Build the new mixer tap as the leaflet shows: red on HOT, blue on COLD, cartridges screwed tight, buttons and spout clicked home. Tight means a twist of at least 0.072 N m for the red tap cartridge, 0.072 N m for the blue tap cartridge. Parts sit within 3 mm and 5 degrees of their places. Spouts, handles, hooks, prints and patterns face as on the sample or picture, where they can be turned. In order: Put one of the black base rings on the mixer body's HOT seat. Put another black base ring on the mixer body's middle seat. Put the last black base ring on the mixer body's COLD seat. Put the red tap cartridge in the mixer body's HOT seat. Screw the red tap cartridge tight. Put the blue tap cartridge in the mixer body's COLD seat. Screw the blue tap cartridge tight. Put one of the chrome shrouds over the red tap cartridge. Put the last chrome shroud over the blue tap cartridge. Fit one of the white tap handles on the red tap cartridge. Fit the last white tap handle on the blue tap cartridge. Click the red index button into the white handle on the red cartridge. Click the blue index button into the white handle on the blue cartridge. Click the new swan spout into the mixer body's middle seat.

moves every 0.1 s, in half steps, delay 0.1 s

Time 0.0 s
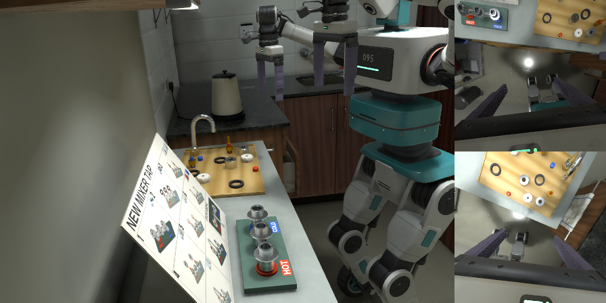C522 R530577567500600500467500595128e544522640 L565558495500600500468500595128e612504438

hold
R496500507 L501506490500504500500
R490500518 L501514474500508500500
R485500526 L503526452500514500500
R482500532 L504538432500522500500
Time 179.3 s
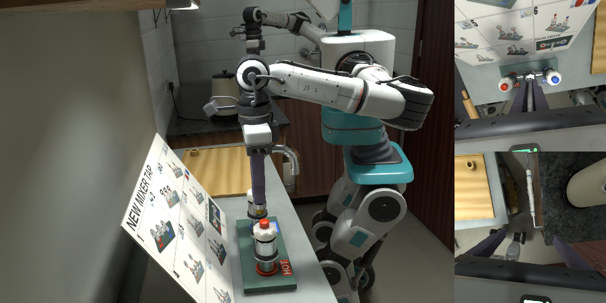C522 R521577636500600500519500598128e576526686 L508598423500600500496500600017e580551424

L500518500
hold
hold
hold
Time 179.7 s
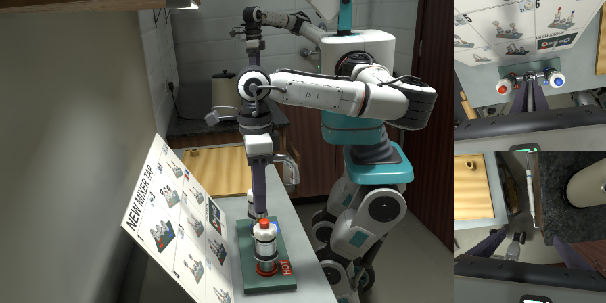C522 R521577636500600500519500598128e576526686 L508602422500600500496500600017e582551424

hold
L500508500
L498518499501502498500
L500518500
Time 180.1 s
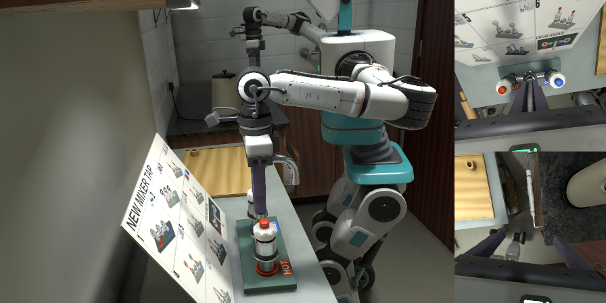C522 R521577636500600500519500598128e576526686 L508603422500600500496500600017e582551424

L500516500
L500518500
L500522500
L500526500
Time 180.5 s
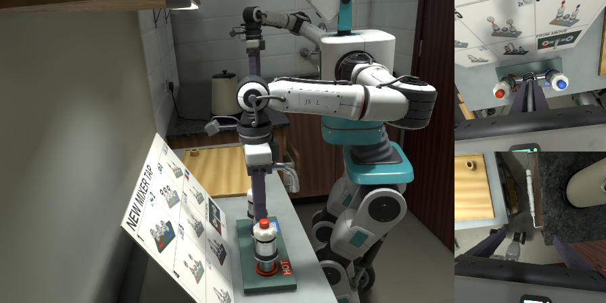C522 R521577636500600500519500598128e576526686 L508607422500600500497500600017e582551424

Re499500502 L500526500e503508500
L500532500
L500540500
L500542500
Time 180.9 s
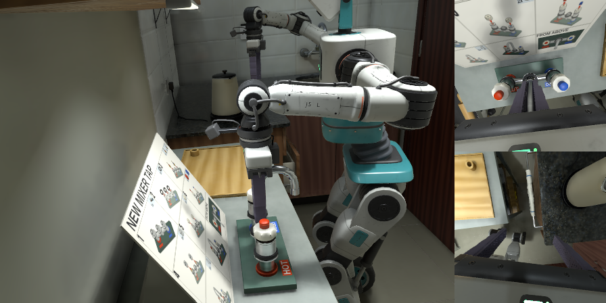C522 R522577637500600500519500598128e576525686 L508609422500600500497500600017e582552424

hold
hold
L500530500
L500518500
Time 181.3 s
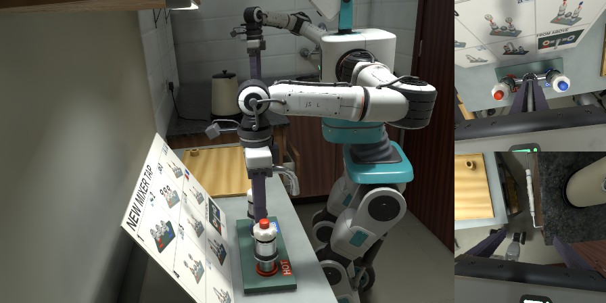C522 R522578637500600500519500598128e576526686 L508609422500600500497500600017e582552424

L500506500
L500498500
L500496500
hold
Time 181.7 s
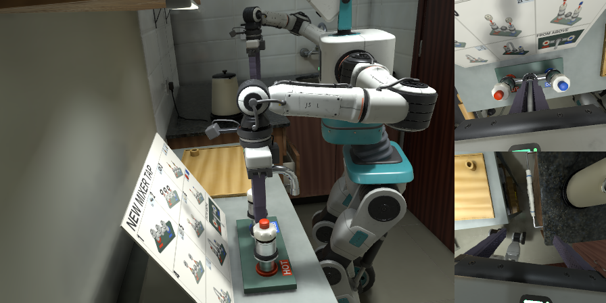C522 R521577636500600500519500598128e576526686 L508609422500600500497500600017e582552424

hold
L500498500500500500500
hold
hold
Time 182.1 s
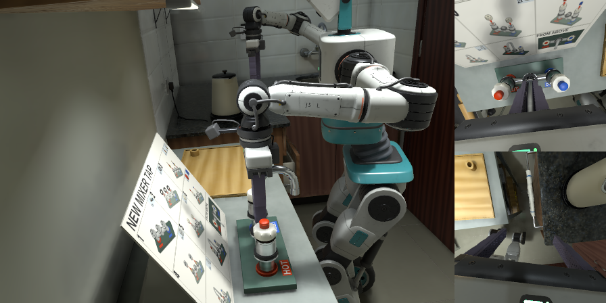C522 R521577636500600500519500598128e576525686 L508609422500600500497500600017e582552424

hold
hold
hold
hold
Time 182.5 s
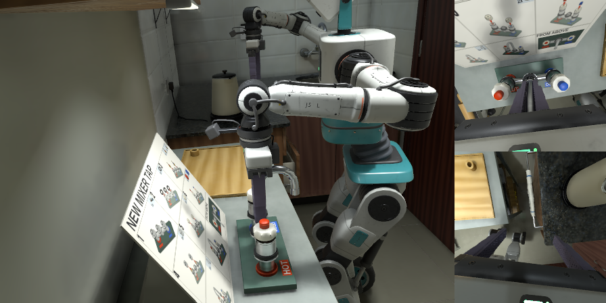C522 R521577636500600500519500598128e576525686 L508609422500600500497500600017e582552424

hold
L500500500500500500513
hold
hold
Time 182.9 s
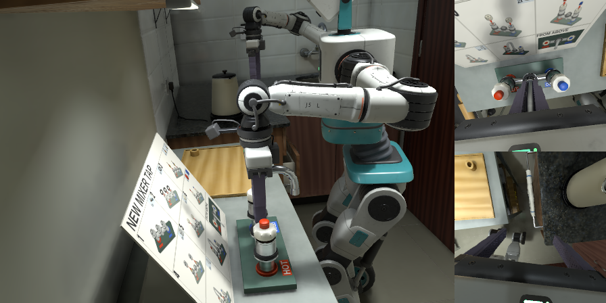C522 R521577636500600500519500598128e576525686 L508609422500600500497500600017e582552424

hold
hold
hold
L500500500500500500515
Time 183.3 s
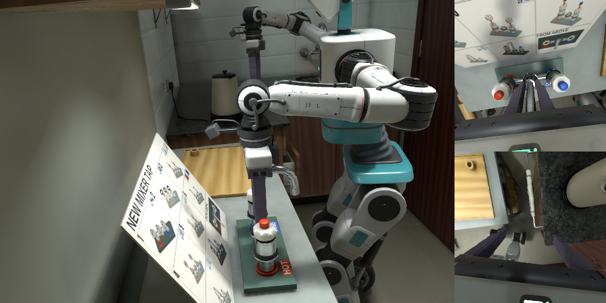C522 R521577636500600500519500598128e576526686 L508609422500600500497500600030e582552424

L502488501
L502468501500500500526
L510446501
L526428501
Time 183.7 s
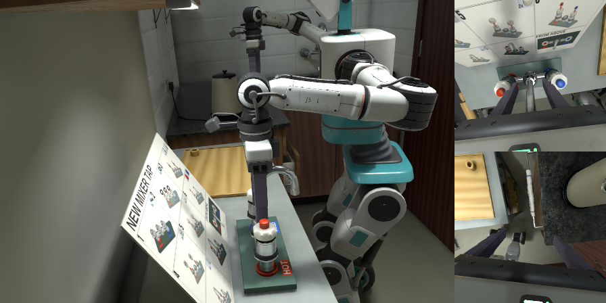C522 R521577636500600500519500598128e576526686 L508604422500600500497500600071e582552424

L547422501
Re500500500 L567426503e541490502
Re500500500 L581432505501500498500e558476503
Re500500500 L587438504e570460508
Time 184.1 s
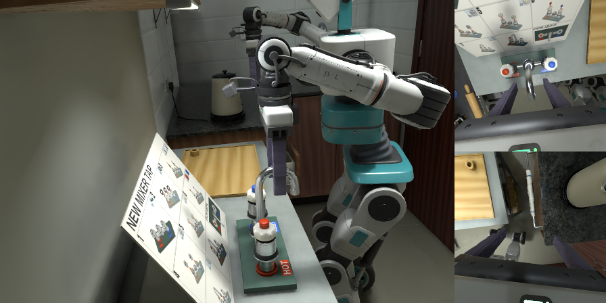C522 R521577636500600500519500598128e576526686 L520587423499600500496500600071e587551424

L581444505e573452514
L571450504e569452518
L554462502e551458518
L537474503e536466516
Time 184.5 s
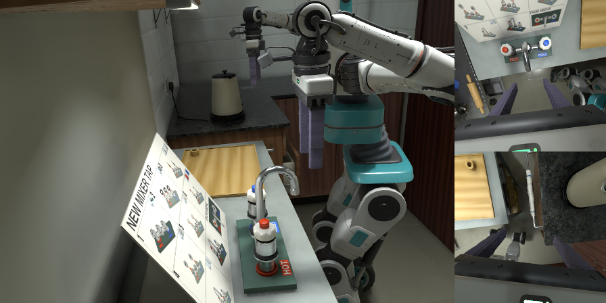C522 R521577636500600500519500598128e576525686 L537575424500600500496500600071e603541426

L523484501e526474513
L513492501e516482509
L506496500e509490505
Le503494503
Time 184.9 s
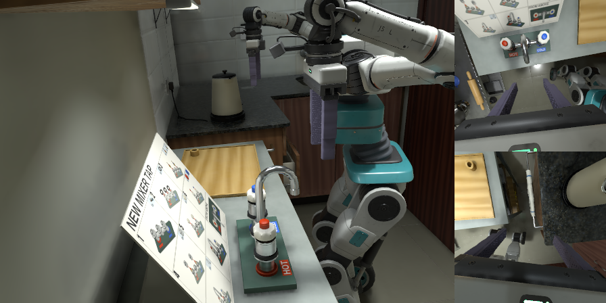C522 R521577636500600500519500598128e576525686 L542572424500600500497500600071e610535429

hold
hold
hold
hold
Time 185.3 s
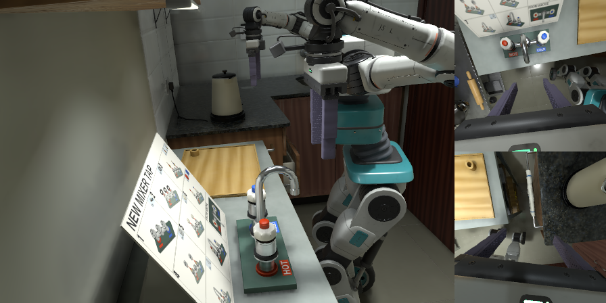C522 R521577636500600500519500598128e576526686 L542572424500600500496500600071e610535430

hold
hold
hold
hold
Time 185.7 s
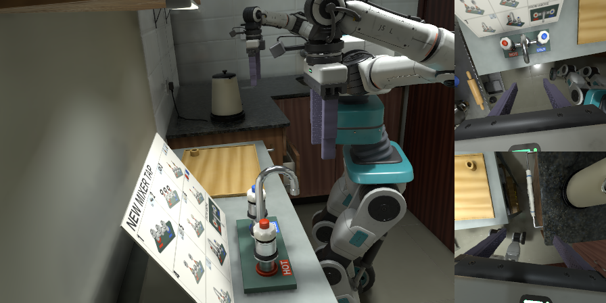C522 R521577636500600500519500598128e576526686 L542572424500600500496500600071e610535430

hold
hold
hold
hold
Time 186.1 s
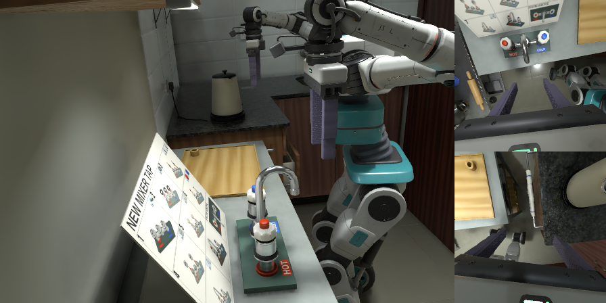C522 R521577636500600500519500598128e576526686 L542572424500600500496500600071e610535430

hold
hold
hold
hold
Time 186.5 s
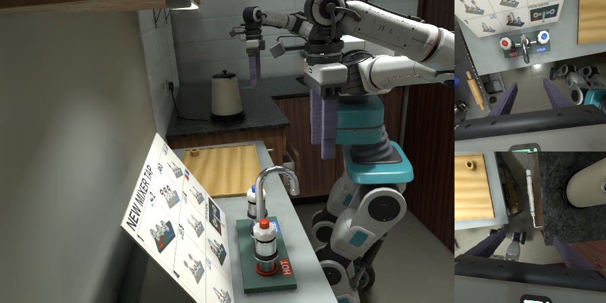C522 R521577636500600500519500598128e576526686 L542572424500600500496500600071e610535430

done
